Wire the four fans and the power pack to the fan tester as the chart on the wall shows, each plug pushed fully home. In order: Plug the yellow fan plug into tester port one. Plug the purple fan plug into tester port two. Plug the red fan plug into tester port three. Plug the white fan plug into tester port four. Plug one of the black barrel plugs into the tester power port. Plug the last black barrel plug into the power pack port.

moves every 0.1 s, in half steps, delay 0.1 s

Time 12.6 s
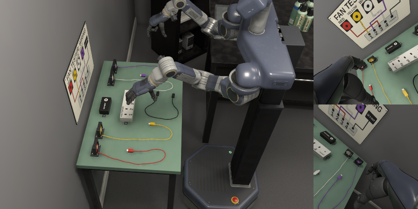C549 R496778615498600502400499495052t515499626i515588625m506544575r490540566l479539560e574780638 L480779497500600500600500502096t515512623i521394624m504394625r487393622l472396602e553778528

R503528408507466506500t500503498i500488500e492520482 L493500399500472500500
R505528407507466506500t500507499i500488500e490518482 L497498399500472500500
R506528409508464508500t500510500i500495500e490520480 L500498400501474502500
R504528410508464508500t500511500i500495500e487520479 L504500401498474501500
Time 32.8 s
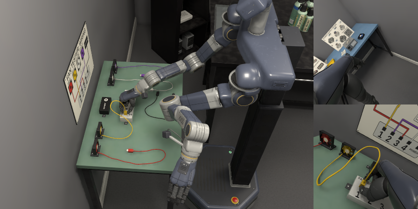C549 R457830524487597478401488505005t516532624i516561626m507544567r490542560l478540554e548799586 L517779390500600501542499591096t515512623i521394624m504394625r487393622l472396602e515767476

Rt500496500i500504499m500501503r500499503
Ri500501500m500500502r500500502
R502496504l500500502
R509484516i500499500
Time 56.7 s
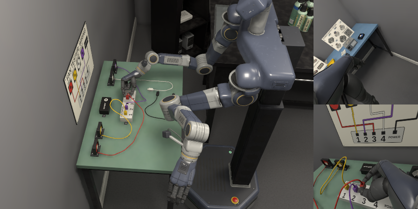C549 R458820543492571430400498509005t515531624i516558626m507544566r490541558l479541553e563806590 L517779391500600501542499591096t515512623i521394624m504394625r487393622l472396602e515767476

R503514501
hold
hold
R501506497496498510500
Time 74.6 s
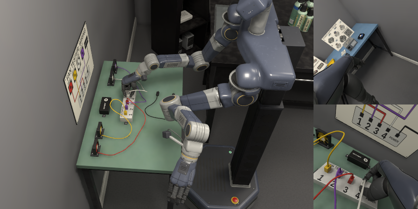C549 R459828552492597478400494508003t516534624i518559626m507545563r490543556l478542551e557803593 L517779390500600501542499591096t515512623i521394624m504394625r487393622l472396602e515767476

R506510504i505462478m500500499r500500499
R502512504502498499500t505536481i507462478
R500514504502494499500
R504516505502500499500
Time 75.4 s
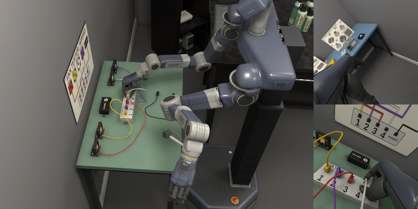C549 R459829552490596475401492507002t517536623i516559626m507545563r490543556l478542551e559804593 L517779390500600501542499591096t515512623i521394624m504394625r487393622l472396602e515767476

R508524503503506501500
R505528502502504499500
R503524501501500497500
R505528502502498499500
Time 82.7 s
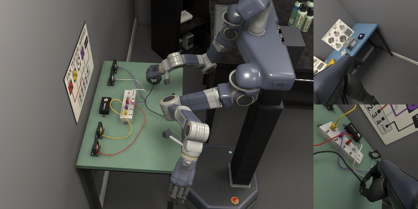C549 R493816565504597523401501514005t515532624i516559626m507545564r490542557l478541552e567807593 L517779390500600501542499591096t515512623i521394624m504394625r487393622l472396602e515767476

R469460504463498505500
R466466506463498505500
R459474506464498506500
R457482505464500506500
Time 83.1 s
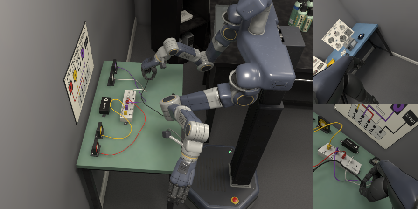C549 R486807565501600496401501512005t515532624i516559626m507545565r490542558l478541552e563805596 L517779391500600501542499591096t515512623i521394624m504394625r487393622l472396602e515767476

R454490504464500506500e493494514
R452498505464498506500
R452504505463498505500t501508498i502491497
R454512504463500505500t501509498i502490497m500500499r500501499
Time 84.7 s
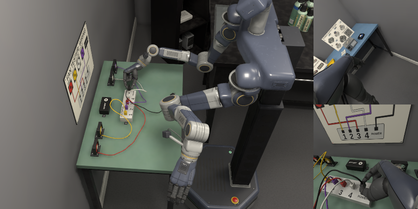C549 R459824563493571430400499509004t515533624i516559626m507545563r490543556l478541551e565806595 L517779391500600500542499591096t515512623i521394624m504394625r487393622l472396602e515767476

hold
R503500501498500501500m500500502r500499501
R501506502489502505500
R502512504483502507500
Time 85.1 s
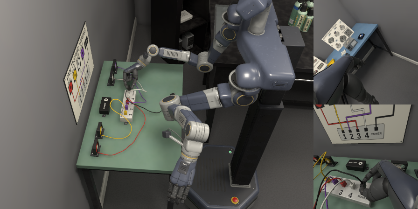C549 R459824563493571430400499509005t515532624i516559626m507545564r490542557l479541552e565806595 L517779391500600500542499591096t515512623i521394624m504394625r487393622l472396602e515767476

R503512503488502507500
R503510501496500506500
R502510499
R502508499
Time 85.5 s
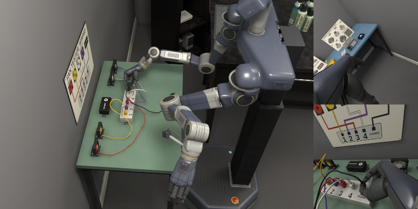C549 R459826564489564424401495510005t515532624i516559626m507545565r490542558l479541552e568807594 L517779391500600500542499591096t515512623i521394624m504394625r487393622l472396602e515767476

R504506498
R504506500503500501500
R504502498514502498500
R502498495528502495500t500508498i501491497m500500499
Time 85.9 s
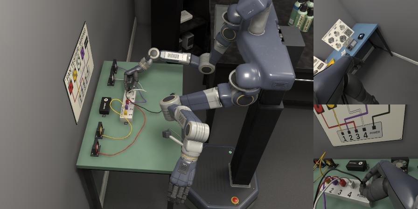C549 R459828564489565425401494510005t516533624i516559626m507545565r490542558l479541552e568807593 L517779391500600501542499591096t515512623i521394624m504394625r487393622l472396602e515767476

R502498495534502494500t501510497i502489496r500501499
R502498495537502495500t501511497i502488496m500500498l500500499
R502500495537502495500t501513496i502487495
R502500495534500494500t500514496i502486495r500500499
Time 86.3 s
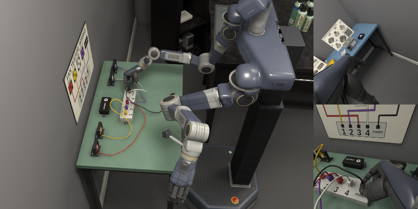C549 R459828563490581442401495510004t516532624i516558626m507545564r490543557l479541552e567807594 L517779390500600501542499591096t515512623i521394624m504394625r487393622l472396602e515767476

R503502497534500494500
R503502497537502495500
R503502497536502494500e476488505
R503502497533502495500
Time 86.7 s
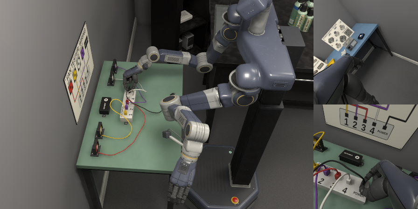C549 R459828563492594466401495509004t516533624i516558625m507545563r490543556l478541551e563806593 L517779390500600501542499591096t515512623i521394624m504394625r487393622l472396602e515767476

R502502499521502498500
R503502501508500499500
hold
hold
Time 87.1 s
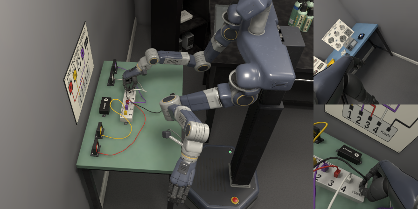C549 R459828563494598481401495510004t515533624i516558625m507545563r490543556l478541551e560804594 L517779390500600501542499591096t515512623i521394624m504394625r487393622l472396602e515767476

hold
R503502501
hold
hold
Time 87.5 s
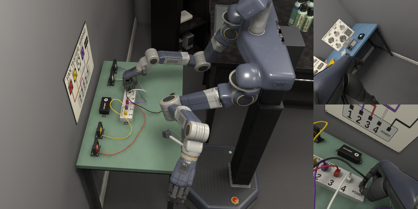C549 R459828563494598481401496509003t515533624i516558625m507545563r490543556l478541551e560804594 L517779390500600501542499591096t515512623i521394624m504394625r487393622l472396602e515767476

hold
hold
hold
hold
hold
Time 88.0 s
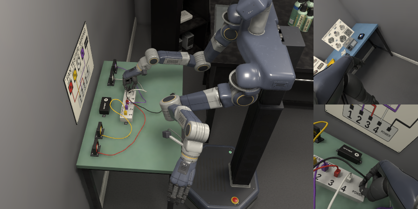C549 R459828563494598481401496509003t515533624i516558625m507545563r490543556l478541551e560804594 L517779390500600501542499591096t515512623i521394624m504394625r487393622l472396602e515767476

hold
hold
hold
hold
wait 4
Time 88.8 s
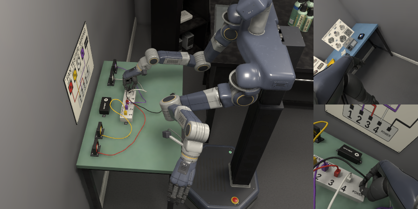C549 R459828563494598481401496509002t515534624i516557625m507545563r490543556l478541551e560804594 L517779390500600501542499591096t515512623i521394624m504394625r487393622l472396602e515767476

hold
R501502497513500499500
R499504492524500496500t503523491i504479491m500500501
R500508494518500497500t505534483i507467482l500500501
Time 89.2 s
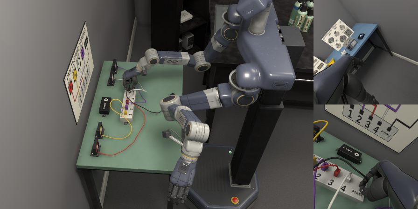C549 R459828563494599485401495509003t515534624i516558625m507545563r490543556l478541551e559804594 L517779391500600501542499591096t515512623i521394624m504394625r487393622l472396602e515767476

R501510497t505536481i507466480
R505514502503500501500t505536481i508465480m500500499l500501500
R506516504501500502500
R504516505
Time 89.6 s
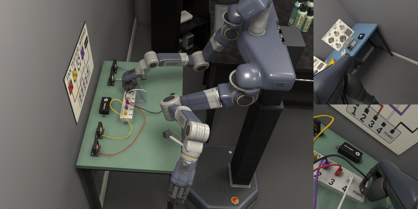C549 R459828562494600493401495509002t515535623i516558625m507545564r490543556l478542552e557803593 L518779390500600501542499591096t515512623i521394624m504394625r487393622l472396602e515767476

R502518506500502500500
R502520504
R502522499501500497500
R504524498502500499500
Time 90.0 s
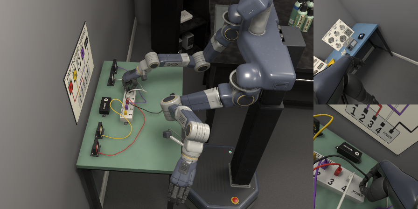C549 R459829562492599493401493509002t515534623i516558625m507545563r490543556l478542551e558803593 L518779390500600501542499591096t515512623i521394624m504394625r487393622l472396602e515767476

R504522500501500502500
R507524501
R505526502
R505528502500500500500t504534483i508462478
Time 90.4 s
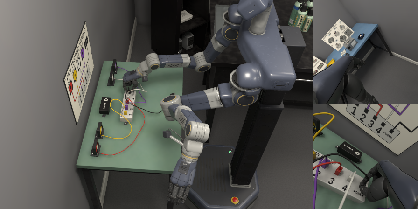C549 R459830562491599493401491509002t515535623i516559626m507545563r490543556l478542551e559804593 L518779391500600501542499591096t515512623i521394624m504394625r487393622l472396602e515767476

R505528502
hold
hold
R504518500t503529487i506468483
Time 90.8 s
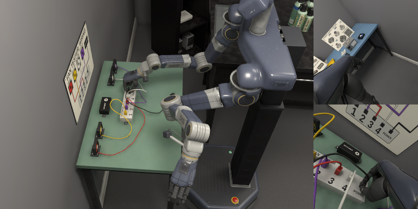C549 R459830562489599493401489509002t515535623i516559626m507545563r490543556l478542551e560805592 L518779390500600501542499591096t515512623i521394624m504394625r487393622l472396602e515767476

R503508501t502524491i505472487m500501500
R502502499t502521492i504475489
R504500498t502515495i503482493
R504500500t500506498i500494498m500499500
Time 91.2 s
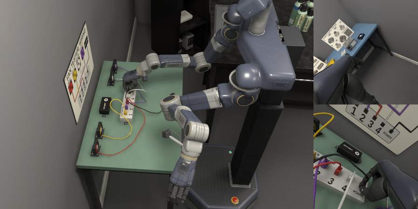C549 R459830562491599493401491509003t516534623i517558626m507545563r490543556l478542551e560804592 L517779391500600501542499591096t515512623i521394624m504394625r487393622l472396602e515767476

R504500498t500500499i499501500m500499500
Rt499499500i499502500
Rt500497500i500502500
Rt500496500i500503499
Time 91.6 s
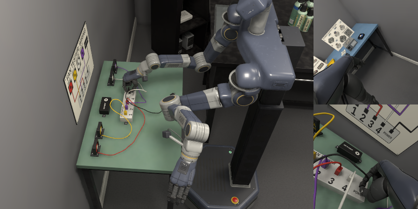C549 R459830562491599493401491509006t515532623i516562626m507545563r490543556l478542551e560804592 L517779390500600501542499591096t515512623i521394624m504394625r487393622l472396602e515767476

Rt500492500i499509499m500501504r500499502l501498502
Rt500494501i499507500m500499504r500498506l500499503
Rm499498508r500499504l500499504
Rm499499507r500499503l500499503
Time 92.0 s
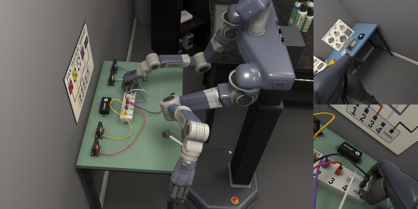C549 R459830562491599493401491509017t515525624i515569626m507544566r490541560l478541553e560804592 L517779390500600501542499591096t515512623i521394624m504394625r487393622l472396602e515767476

R503496503m499500506r500500502l501497504
R514482507m500500502l501498503
R526466515500502500500m500500502r500500502l501499503
R538446519506510498500r500500502
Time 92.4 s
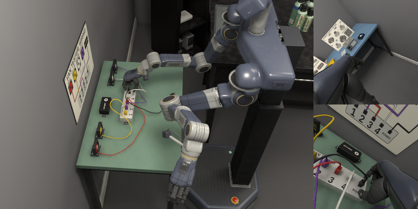C549 R461827563491599493401491509017t515525624i515570626m506543573r490541563l479538558e560805593 L517779390500600501542499591096t515512623i521394624m504394625r487393622l472396602e515767476

R547430519510518494500r500500502
R549424514513524490500r500500502l500501501
R552426511514526488500e458480504
R564438504514528488500r500499501
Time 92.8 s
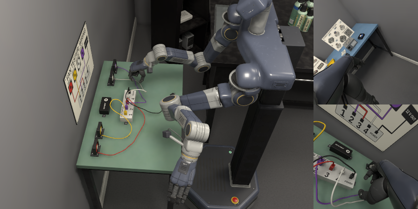C549 R471813567495600502403495523017t515525624i515570626m506543574r490541565l479539559e559804592 L517779391500600500542499591096t515512623i521394624m504394625r487393622l472396602e515767476

R573454498514528488500
R569476493512524488500
R559490491510518492500
R552496489508516492500e503506471
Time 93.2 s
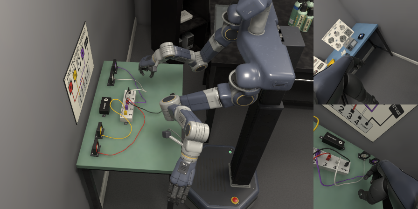C549 R486804567504599511409499541017t515525624i515570626m506543574r490540566l479539560e554802591 L517779390500600501542499591096t515512623i521394624m504394625r487393622l472396602e515767476

R547498489508516492500e523520430
R546506490508514492500e545526404
R546514492508514492500e552522411
R544514492508514494500e548514428
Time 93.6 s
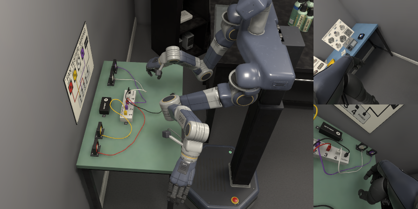C549 R496805564510598515414501551017t515525624i515570626m506543574r490540566l479539560e560806577 L517779390500600500542499591096t515512623i521394624m504394625r487393622l472396602e515767476

R547520493510516494500e550510438
R553534493511520491500e558508446
R559546491511522491500e562506457
R551550492511522491500e555504471
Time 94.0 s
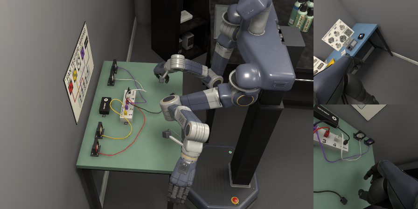C549 R507811563518596521422501562017t515525624i515570626m506543574r490540566l479539560e572809563 L517779390500600500542499591096t515512623i521394624m504394625r487393622l472396602e515767476

R542550496511520491500e540502481
R527542497508516492500e526500489
R517528499505510496500e515500494
R509514501
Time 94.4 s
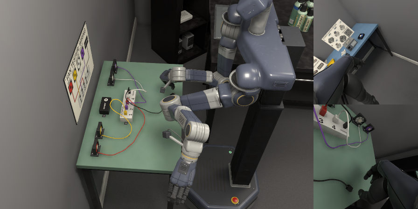C549 R515821562526593525431500573017t515525624i515570626m506543574r490540566l479539560e582809559 L517779390500600501542499591096t515512623i521394624m504394625r487393622l472396602e515767476

hold
R503498501500500500500
hold
R501502502501500497500
R503514501505500491500
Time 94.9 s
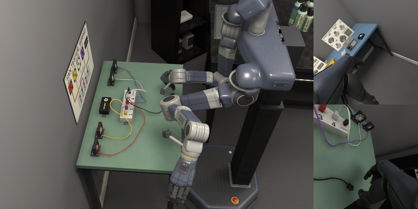C549 R516822562527593525432500573017t515525624i515570626m506543574r490540566l479539560e583809559 L517779390500600501542499591096t515512623i521394624m504394625r487393622l472396602e515767476

R503526503514500486500e496496486
R504536505519502479500e497494482
R506544504521502476500e492492482
R506546504522502476500e488492481
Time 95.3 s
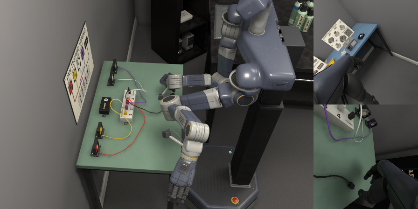C549 R516827563537587534433500574017t515525624i515570626m506543574r490540566l479539560e582809557 L517779390500600501542499591096t515512623i521394624m504394625r487393622l472396602e515767476

R503546503522500476500e487492475
R503542503516500482500e492490475
R503536503509500490500t500504500i500494499e498492479
R503526501503500497500t500505500i500493499e499496487
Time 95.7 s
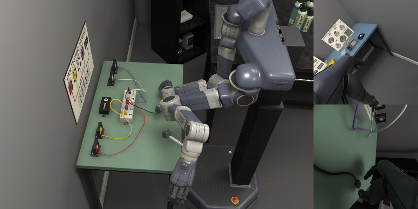C549 R518836563551572546433500574017t515525624i515570626m506543574r490540566l479539560e580807552 L517779390500600501542499591096t515512623i521394624m504394625r487393622l472396602e515767476

R503516501i500494500
R503506501500500500500t500504500i500496500
Rt500504500i500496500
Ri501494500
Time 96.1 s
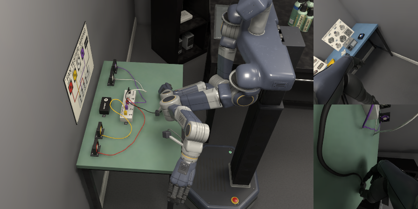C549 R518840563553570547433500574009t515529624i515564626m506543574r490540566l479539560e580806550 L517779390500600501542499591096t515512623i521394624m504394625r487393622l472396602e515767476

Rt500504500
R503504503t500504500i501493499
Rt500504500i501491499
Rt500503499i501492498
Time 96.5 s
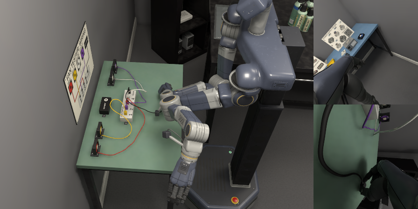C549 R517840563553570548433500574004t515533625i515562626m506543574r490540566l479539560e580806550 L517779390500600501542499591096t515512623i521394624m504394625r487393622l472396602e515767476

Rt501508497i502487496m500500498r500501498l500500498
R503502503t502514495i503482493m500500497r500500497
R503488501m500500497l501500497e502496490
R500468500494500502500t502514496i503482494m500500497r500500497e506492482
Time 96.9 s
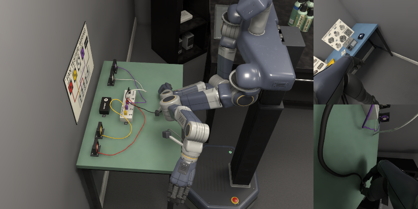C549 R517840564553570548433500574003t515534624i515560626m506543572r490540564l479539558e580806550 L517779390500600501542499591096t515512623i521394624m504394625r487393622l472396602e515767476

R494450500487498510500t501510497i502488496m500500497r500500497l501501497e513492479
R493442503479496517500t500507498i501492498m500500497e519492477
R489438505476494521500m500500497r500500497l500500498e521488472
R484438504474494521500t501508498m500500497l500500498e514484466
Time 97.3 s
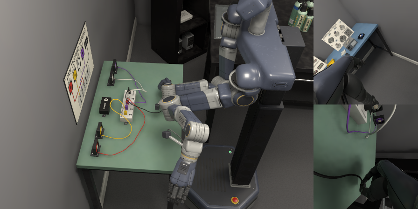C549 R516831563547578541432502573004t515533624i516559626m506544569r491540561l479540555e583805546 L517780390500600501542499591096t515512623i521394624m504394625r487393622l472396602e515767476

R479440502474494521500m500500497r499501498e501484471
R473444503474494521500m500501498l500501499e491488478
R466448501475496523500r499502499
R461452501475496523500
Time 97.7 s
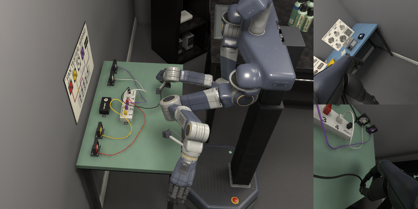C549 R510818563531591526428505569004t515533624i516559626m506544566r490541558l479540553e584802540 L517779390500600501542499591096t515512623i521394624m504394625r487393622l472396602e515767476

R459458500472494522500
R454464499472494522500
R450470499473494524500
R447476498473494524500
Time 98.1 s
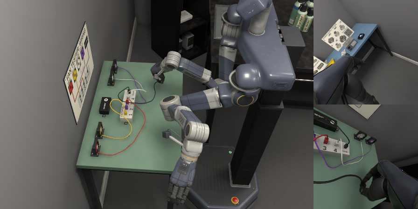C549 R500809562514599507424507565004t515533624i516559626m506545565r490542558l478541553e578798536 L517779390500600501542499591096t515512623i521394624m504394625r487393622l472396602e515767476

R445482499473494524500t501510497i501491497
R445488499472494522500t502511497i502489497m500500499r500501499l500500499
R444494500472496522500t501513496i502488496m500500498
R443498498473496524500t501514496i502486496r500501498l500501498
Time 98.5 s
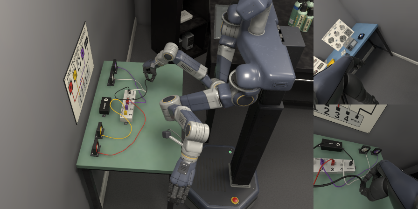C549 R486805560498599486420506560004t515533624i516559626m506545565r490542558l478541553e572795534 L517779390500600501542499591096t515512623i521394624m504394625r487393622l472396602e515767476

R443500498473494524500t502515495i503485495
R443502498473494524500t502516495i503484494m500500499
R443508498473496524500
R445512497472496522500t502515495
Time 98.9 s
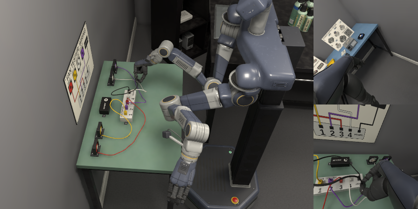C549 R472805558482592466417504556004t515534624i517559626m506545563r490543556l478542551e567794535 L517779390500600501542499591096t515512623i521394624m504394625r487393622l472396602e515767476

R445518497472494522500
R445526497475494523500
R449536497474494521500
R454546498477496518500
